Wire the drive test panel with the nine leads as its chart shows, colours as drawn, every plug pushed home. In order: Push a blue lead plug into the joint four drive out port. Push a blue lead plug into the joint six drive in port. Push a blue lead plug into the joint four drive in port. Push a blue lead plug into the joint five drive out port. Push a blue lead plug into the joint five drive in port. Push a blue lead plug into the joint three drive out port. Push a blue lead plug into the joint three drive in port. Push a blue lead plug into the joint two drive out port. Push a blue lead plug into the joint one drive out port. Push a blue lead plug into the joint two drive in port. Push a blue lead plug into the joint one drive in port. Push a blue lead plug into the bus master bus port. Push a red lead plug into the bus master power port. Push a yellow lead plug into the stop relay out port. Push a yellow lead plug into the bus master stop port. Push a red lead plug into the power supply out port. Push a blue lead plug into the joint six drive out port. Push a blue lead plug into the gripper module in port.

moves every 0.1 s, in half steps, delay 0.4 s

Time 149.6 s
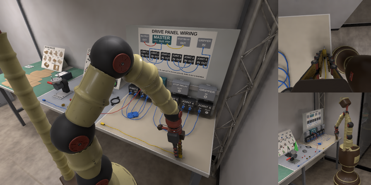C533 R549682371517598491453500412013e482533339

R501452518500494500500
R506446534500486500500
R510440557500474500500
R509440573500462502500
R511442581500452502500
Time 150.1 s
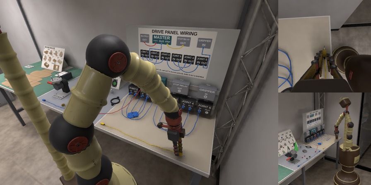C533 R548677372517598491453500412013e480532338

R511448583502446500500
R513450583502444500500
R513448583502446500500
R513450585502446500500
R513448585502446500500
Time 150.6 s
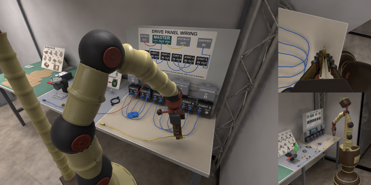C533 R551662390519598496484499401013e476529338

R513450583500444500500
R513448585502444500500
R513450585502446500500
R513448583502446500500
R513452583502446500500
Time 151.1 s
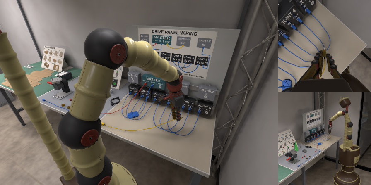C533 R554649413518598506534499406013e478529343

R513456583502446500500
R515468577502454500500
R516478569502464500500
R516494557502478498500
R515506543
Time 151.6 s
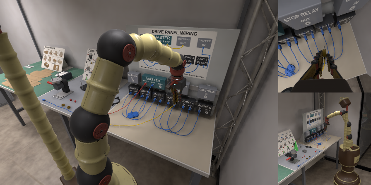C533 R558637436512598514575500434013e483531351

R512512527502498500500
R509510515
R506504504
hold
hold
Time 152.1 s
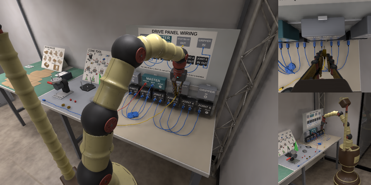C533 R562635453509598516588500453013e491537362

hold
hold
R502498502
R504498504
R505498508
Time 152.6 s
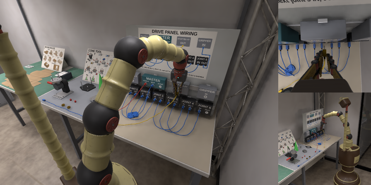C533 R562636454509598517588500453013e492538364

R507496512
R509494515
R509496515
R509496515502500498500
R513494521
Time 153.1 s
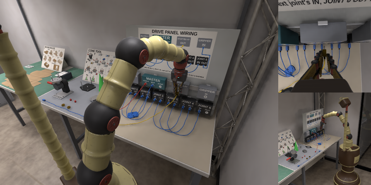C533 R563637456508598517588500453013e493539366

R515494523504500496500
R515492523
hold
hold
R504494504
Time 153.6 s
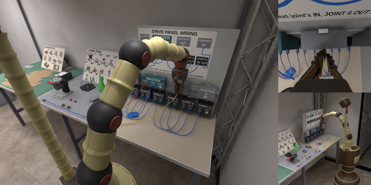C533 R565637460508598516588500453013e496542369

R498496496504500498500
R498496494
hold
hold
R498496496500502500511
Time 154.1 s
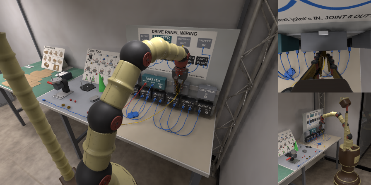C533 R566637461509598517589500454013e497543371

hold
hold
hold
hold
hold
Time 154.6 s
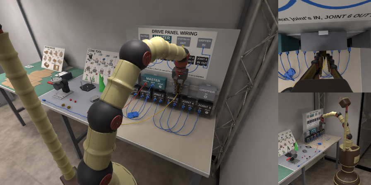C533 R566637461509598517588500453013e496542369

hold
hold
R499490492
R493478484
R476472472500496500500
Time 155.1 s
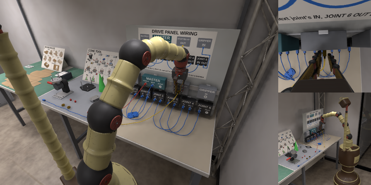C533 R566637461509598517588500453024e495542369

R452476465500492500500
R430488465500482500500
R416502469500468500500
R410518472500456500500
R407526476500448502500
R409528476498444502500
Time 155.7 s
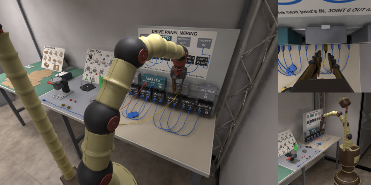C533 R561633456509598517590500456024e491537364

R409530478498442502500
R407528478500440502500
R407528478500440502500
R407528478500442500500
R407530476500442500500
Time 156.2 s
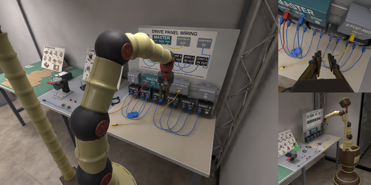C533 R537638449502598519600499494024e480532355

R407530476500442502500
R407528478500442502500
R407528478500442502500
R407528478500442502500
R409530476498442502500
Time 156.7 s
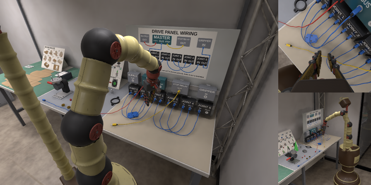C533 R512646444492598517588499547024e473530350

R409528478500442502500
R407530478500442502500
R407530476500442502500
R413532478500444502500
R421534481500452502500
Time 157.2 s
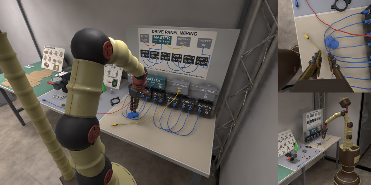C533 R487655438484598510551500586024e467530349

R433536484500464502500
R451536487500478502500
R470534492502490502500
R488528495
R498516498
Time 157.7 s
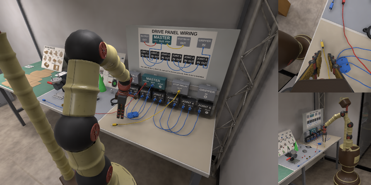C533 R464665433481598500503500600024e462531352

R500506496500500500500
hold
R500496498
hold
hold
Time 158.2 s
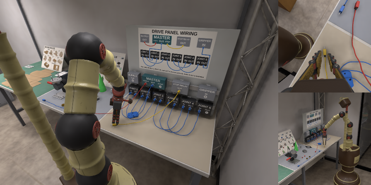C533 R456673432481598498492500600024e461533356

R502508498
R502520498500498500500
R502528500
R502526500
R500522498
R500514496
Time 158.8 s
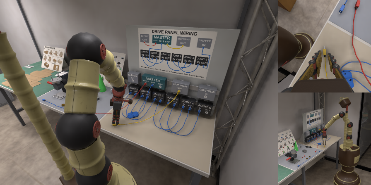C533 R456674432481598498492500600024e461534357

R500506496
hold
hold
R500498498500500500476
hold
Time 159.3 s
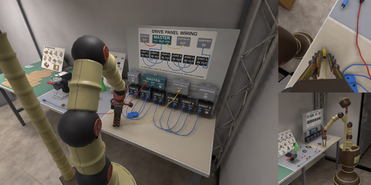C533 R457681432481598498491501600024e461536362

hold
hold
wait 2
R500496498
hold
hold
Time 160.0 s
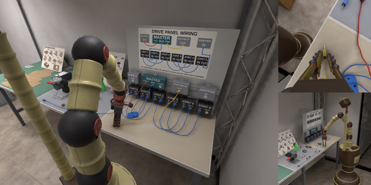C533 R457682432481598498491501600019e461537362

hold
hold
hold
R500480498
R504464498
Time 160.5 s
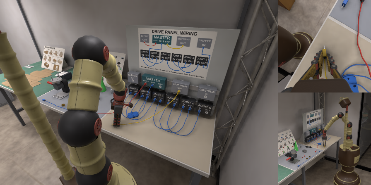C533 R457682432481598498491501600013e461537362

R518448505502506500500
R533444512500516500500
R547444519500532500500
R553448523500544500500
R556452526500552500500
R558454526500556500500
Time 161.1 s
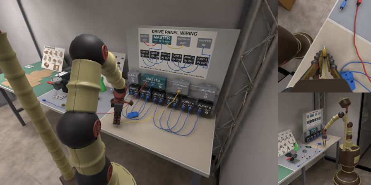C533 R458676432481598499492500600013e461534358

R561456524500558500500
R561456524500558498500
R560456526500558498500
R560456526500558500500
R558456526500558500500
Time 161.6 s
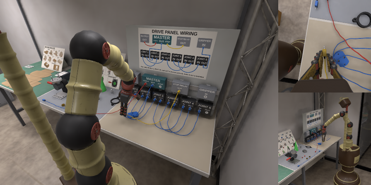C533 R472663439481598506533500595013e465532353

R561458524500558500500
R561458524500558498500
R560458526500558498500
R560456526500558498500
R560456526500558500500
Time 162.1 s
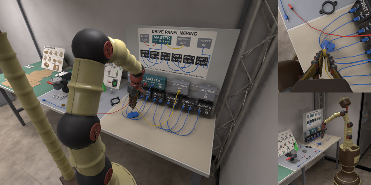C533 R488652447487598515577501564013e467530351

R561460524500558500500
R562460526500558498500
R563462524500558498500
R564466526502556500500
R564474530502550500500
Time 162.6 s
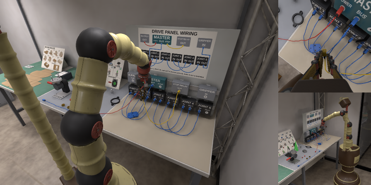C533 R505641454496598518599501516013e470530353

R562486534500542498500
R548504535500526498500
R534516532502512498500
R521518523
R511514515
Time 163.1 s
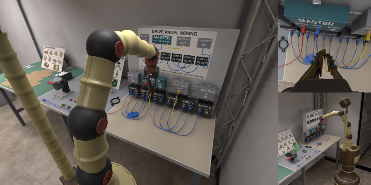C533 R522633463506598518594501465013e475532360

R504506506
R500500500500500500500
hold
hold
hold
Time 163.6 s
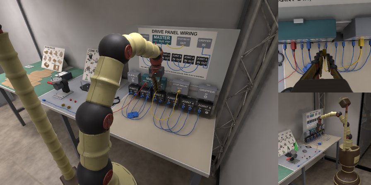C533 R530636471509598517588500453013e480537368

hold
hold
hold
hold
R502496500
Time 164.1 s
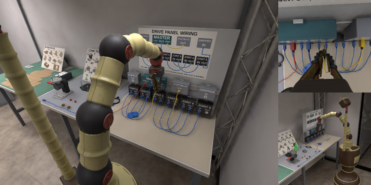C533 R530637471509598517588500453013e480537369

R504494504
R507496508
R509496513
R509498515
R509496515
R509494515502500498500
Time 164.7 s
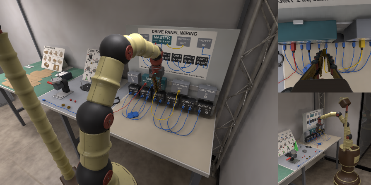C533 R531637472509598517588500453013e480537369

R511494519504500498500
R513492521506500498500
R515492523
R513492519506500496500
R509492513
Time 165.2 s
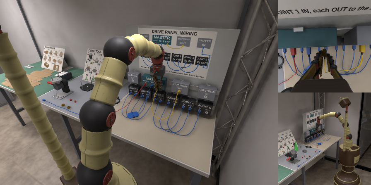C533 R533637476509598516588500453013e482540373

R504494504504500498500
R498494496
R498496494502502498500
hold
R498494494
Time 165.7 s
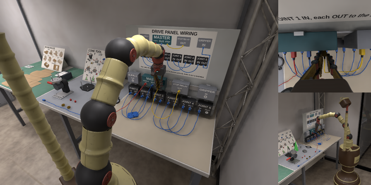C533 R534637478508598516589500454013e484542376

R498494494502500500500
hold
hold
R498494494500500500511
hold
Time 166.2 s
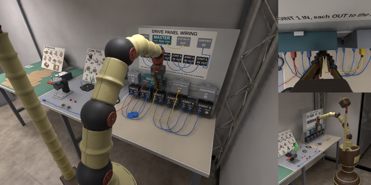C533 R534637478509598517588500453013e483540374

hold
hold
hold
hold
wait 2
R500496498
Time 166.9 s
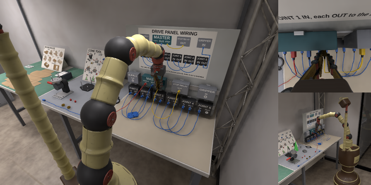C533 R534637477509598517589500454015e482540374

R495484488
R487470479
R468458472
R446456470500498500500
R419460477500492500500
